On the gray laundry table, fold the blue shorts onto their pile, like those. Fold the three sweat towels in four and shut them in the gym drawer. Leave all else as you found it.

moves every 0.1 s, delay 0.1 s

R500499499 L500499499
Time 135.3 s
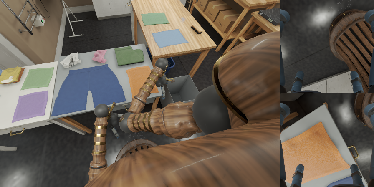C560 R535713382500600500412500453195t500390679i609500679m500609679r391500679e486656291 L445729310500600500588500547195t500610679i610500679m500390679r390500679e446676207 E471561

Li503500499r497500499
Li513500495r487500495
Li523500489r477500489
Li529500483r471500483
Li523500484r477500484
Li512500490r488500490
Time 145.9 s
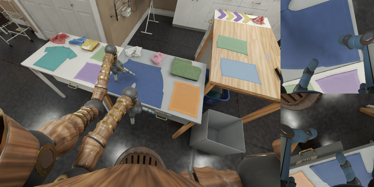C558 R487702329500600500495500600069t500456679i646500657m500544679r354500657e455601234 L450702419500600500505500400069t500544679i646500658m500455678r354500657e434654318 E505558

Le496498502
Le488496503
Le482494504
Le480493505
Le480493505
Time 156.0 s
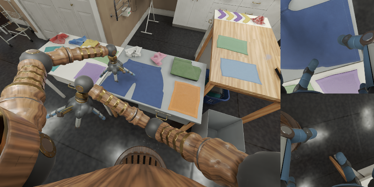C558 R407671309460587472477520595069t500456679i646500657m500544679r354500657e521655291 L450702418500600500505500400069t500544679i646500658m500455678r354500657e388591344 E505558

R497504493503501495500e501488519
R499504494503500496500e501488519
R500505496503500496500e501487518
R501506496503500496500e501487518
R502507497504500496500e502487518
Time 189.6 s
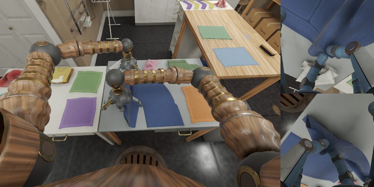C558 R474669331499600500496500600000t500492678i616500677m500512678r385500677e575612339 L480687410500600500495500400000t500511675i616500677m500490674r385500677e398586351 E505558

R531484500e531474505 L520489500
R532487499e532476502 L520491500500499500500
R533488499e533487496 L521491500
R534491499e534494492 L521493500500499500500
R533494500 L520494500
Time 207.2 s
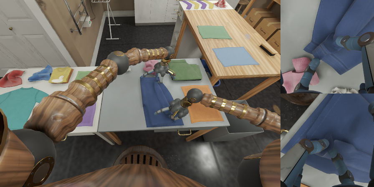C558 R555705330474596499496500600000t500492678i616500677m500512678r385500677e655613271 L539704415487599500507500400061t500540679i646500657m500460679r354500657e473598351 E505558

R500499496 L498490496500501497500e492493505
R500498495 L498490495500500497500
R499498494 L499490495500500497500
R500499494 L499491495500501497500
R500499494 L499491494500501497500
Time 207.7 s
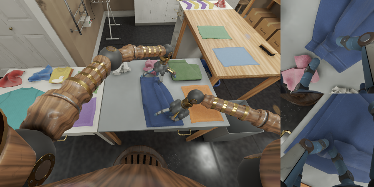C558 R556705328474596500496499600000t500492678i616500677m500512678r385500677e656613269 L539699413493600500506501400061t500540679i646500657m500460679r354500657e464595355 E505558

R500499493 L498491494500500497500
R500499493 L499492493
R500499494 L499493494499501498500
R500499495 L499494494500501497500
R500499495 L498494496
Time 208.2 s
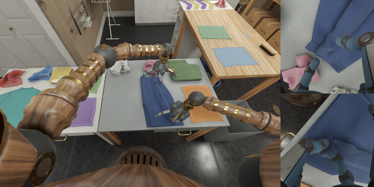C558 R556705325474596500496499600000t500492678i616500677m500512678r385500677e657613267 L540695410497600500504500400061t500540679i646500657m500460679r354500657e458593357 E505558

R499499495 L498494496500500498500
R499499496 L500495496
hold
hold
hold
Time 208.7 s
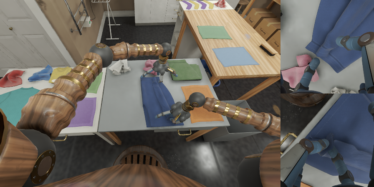C558 R557705324474596500496499600000t500492678i616500677m500512678r385500677e658613265 L540693409499600500505500400061t500540679i646500657m500460679r354500657e454593357 E505558

Rt500528479i501500500m500461468r498500500 L497500498t500504500m500496500
Rt500501494i512500494m500490489r488500494 L496500498t500510500m500490500
Rt500465502i520500489m500535501r482500490 L496500498t500515500m500485500
Rt500438503i526500482m500551502r478500486 L496500498t500517500m500483500
Rt500446502i518500487m500552504r482500488 L496501497t500517500m500482500
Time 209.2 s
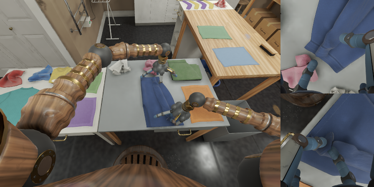C558 R557705324474596499496500600057t500459681i635500666m500536678r368500668e658613265 L539694409499600500505500400090t500555679i646500657m500446679r354500657e452593357 E505558

Rt500470497i511500491m500534500 L495501497t500517500m500482500
Rt500492498r493500495 L495500498
Rm500507500r496500496 L495500498
Rm500502500 L495501497
R499499499500499500500 L495501497500499499500
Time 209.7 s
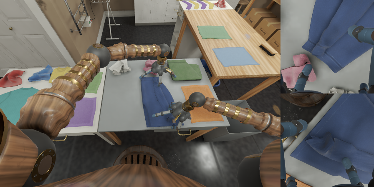C558 R557705324474596499496500600120t500430679i645500658m500570679r355500659e658613265 L537695408499600500505500400124t500572679i646500657m500428679r354500657e450593358 E505558

R500496500 L494501498
R501494500500499499500r497500497 L494501498
R501493500500499498500r497500497 L494501496
R500492501500499498500r497500497 L494501496500499500500
R499491502500498498500r497500497 L494501497e501499501
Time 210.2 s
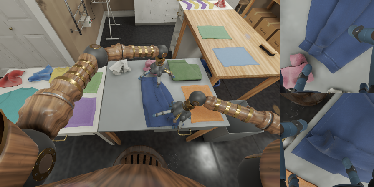C558 R557702324476597499494500600120t500430679i646500658m500570679r361500664e658611268 L534696407500600500506500400124t500572679i646500657m500428679r354500657e446594358 E505558

R499491503501498498500r497500497 L494501498
R497492504501498498500 L494501497
R494493505500498497500r495500496 L494502497
R491495505500498497500e494497521 L494502497499499500500
R489496505501498497500e493499521 L493501497
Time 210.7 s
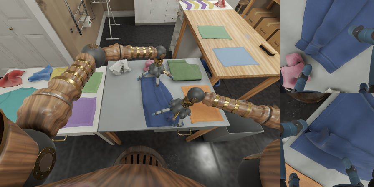C558 R556699327480598498490500600120t500430679i646500658m500570679r360500663e657609275 L531697406500600500507500400124t500572679i646500657m500428679r354500657e444594358 E505558

R488497505501498497500r495500496e491502520 L493501497
R487497504500498497500r495500496e490502521 L493501497
R487497504500498497500e490501521 L494501497500499500500
R487498504501498498500e489502519 L494502497
R487499504501498497500r498500498 L494502497
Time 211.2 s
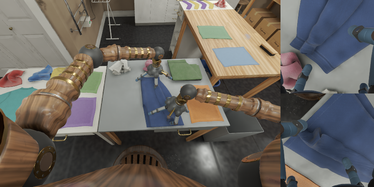C558 R550697330485599498487499599120t500430679i646500658m500570679r356500659e653609284 L529698405500600499508499400124t500572679i646500657m500428679r354500657e441594358 E505558

R487499504501498497500 L494501497
R487499505500498497500 L494501497
R487499505500498497500 L494501497500499500500
R487500505501498497500 L494501497
R487501504501497497500r497500497 L494501497
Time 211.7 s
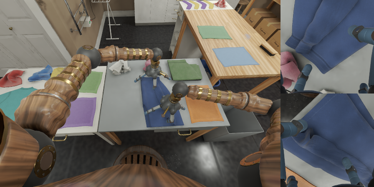C558 R544697333490600499483500599120t500430679i646500658m500570679r356500660e646610294 L526700404500600499509499400124t500572679i646500657m500428679r354500657e439595357 E505558

R488502504 L495501497
R489502504501498498500 L495501498
R490502504501498497500 L495501498500499500500
R490503504500498497500 L495501497
R490503504500498498500 L495501497
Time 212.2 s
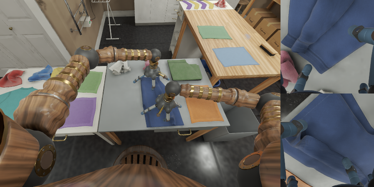C558 R538699336495600499479500598120t500430679i646500658m500570679r356500660e639612302 L524701403500600499510499400124t500572679i646500657m500428679r354500657e436596357 E505558

R491503503501498498500 L495500498
R492503502501499498500 L496500498
R492503502500499498500 L496500498
R493503502500499498500 L496500498
R494503502 L496500498500499499500
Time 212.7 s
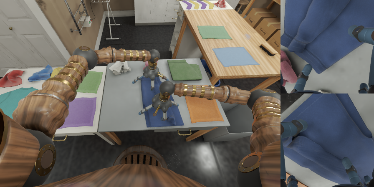C558 R534701338499600499476501597120t500430679i646500658m500570679r356500660e634613308 L522702402500600499510499400124t500572679i646500657m500428679r354500657e434596357 E505558

R497501501501499499500
hold
R499499498
hold
hold
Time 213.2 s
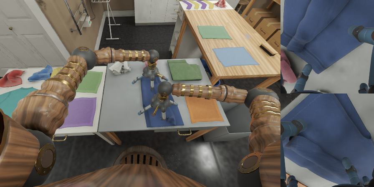C558 R533702338500600500475500597120t500430679i646500658m500570679r356500660e632614310 L521702402501600499511499401124t500572679i646500657m500428679r354500657e433597357 E505558

hold
R500503500e500499501 L499503499
R501507500 L499507499
R502510499 L500510499501500501500
R503512499 L500511499e509505499
R503512500 L499512499e508505499
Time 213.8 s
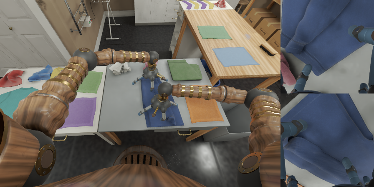C558 R534705338500600500475500597120t500430679i646500658m500570679r356500660e632614309 L521705402500600500511500401124t500572679i646500657m500428679r354500657e434598356 E505558

R503511500 L499511499
R502510499 L499510499
R501508499500500501500 L499508499
R501504499 L499504499
R500501499
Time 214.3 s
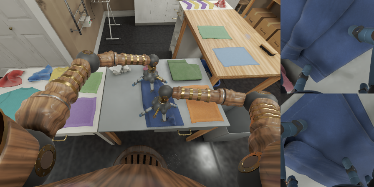C558 R536711338499600500475500597120t500430679i646500658m500570679r356500660e633617307 L521711402500600500511500401124t500572679i646500657m500428679r354500657e436601355 E505558

hold
hold
hold
R499500499 L499500499
R499501499
R499502499 L500500499
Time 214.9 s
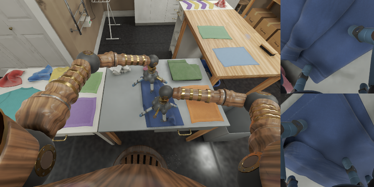C558 R536711338499600500475500597120t500430679i646500658m500570679r356500660e632617307 L521712402500600500511500401124t500572679i646500657m500428679r354500657e436601355 E505558

R499502499 L500500499
R500502499
R500502499 L499500499
R499502499
hold
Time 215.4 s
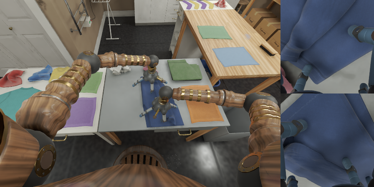C558 R536713338499600500475500597120t500430679i646500658m500570679r356500660e632618306 L521712402500600500511500401124t500572679i646500657m500428679r354500657e437602355 E505558

R499501499 L499500499
hold
hold
hold
R503498500 L502500499
R507497500 L505500499
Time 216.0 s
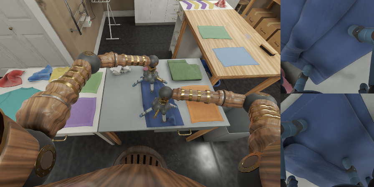C558 R536713338499600500475500597120t500430679i646500658m500570679r356500660e632618306 L522712402500600500511500401124t500572679i646500657m500428679r354500657e437602355 E505558

R509498499 L508500498501499500500
R510499499500501500500 L509499499
R511499499 L510499499
R512499499 L510499499
R512499500500500499500 L510499500500499500500
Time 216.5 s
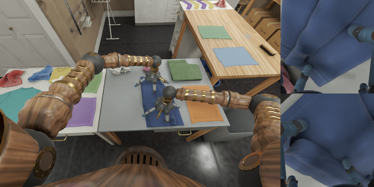C558 R542713338499600500476500597120t500430679i646500658m500570679r356500660e637616302 L527713402500600501512501401124t500572679i646500657m500428679r354500657e442603355 E505558

R513499500 L511499500
R514499500 L511499499
R515499499 L512499499500499499500
R515499499500501500500e509492494 L513499500e518499499
R515499499 L513499500500499500500
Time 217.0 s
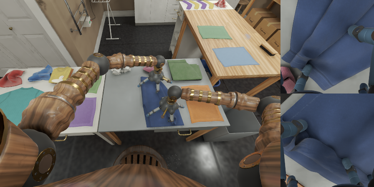C558 R550713339500600500476500597120t500430679i646500658m500570679r356500660e641614299 L533713402500600500513500401124t500572679i646500657m500428679r354500657e448603354 E505558

R517499499 L514498500
R517499499 L514499499501499500500
R517499499 L514499499
R517499499 L514499500500499499500
R518499499500501499500 L515499500
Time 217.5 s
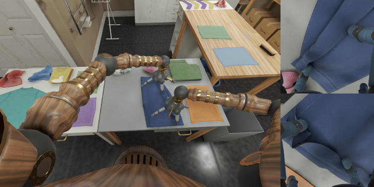C558 R559713338499600500476500597120t500430679i646500658m500570679r356500660e647610294 L541713403500600500515501401124t500572679i646500657m500428679r354500657e456603353 E505558

R518499499 L515499499500499500500
R518500499 L515499499
R518499499e509491492 L515499499501499500500
R518499499e508491493 L514499500
R517499499e508492492 L514499500
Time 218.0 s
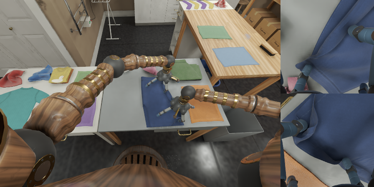C558 R570713338500600500477500597120t500430679i646500658m500570679r356500660e652606288 L550713403500600500517500401124t500572679i646500657m500428679r354500657e467604351 E505558

R516499499500501500500e507494491 L514499499500499499500
R517499500e507494491 L514498499
R517498500e506494492 L513496498501499500500
R516497500e506493493 L511493497501499500500
R513493499 L507489496
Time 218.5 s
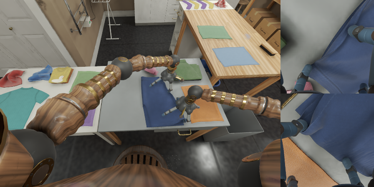C558 R580712339500600500478500598120t500430679i646500658m500570679r356500660e657601281 L559711403500600500519501402124t500572679i646500657m500428679r354500657e477604348 E505558

R510490499 L504487496500499500500
R507487500 L502486497
R504486500 L501487496
R502486499500501500500 L500487497500499499500e501492503
R502487499 L500488498
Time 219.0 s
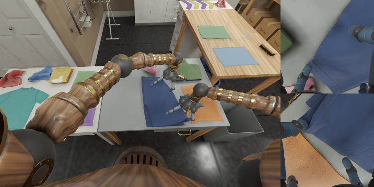C558 R584707339500600500478500598120t500430679i646500658m500570679r356500660e659597279 L561706402500600500520501402124t500572679i646500657m500428679r354500657e476601349 E505558

R501487499 L499489498
R500488499500500499500 L499490497
R500489499 L499490498500499500500
R499491499 L499491498
R499494499 L499494498
